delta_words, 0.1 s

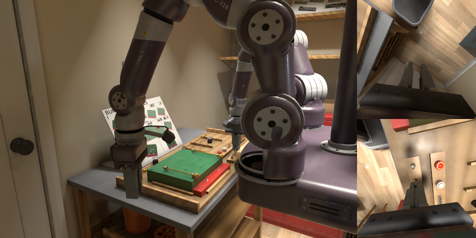R 256 425 1134, 0 100 1, -84 0 54, 5. L -114 314 565, 0 100 -1, -16 -1 -99, 20. Base. Camera 494, -1 24 97, 100 3 0

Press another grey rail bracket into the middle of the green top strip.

R left 22 up 21 near 8 tipnear 1 ccw 5 close 5 L right 0 B500500500
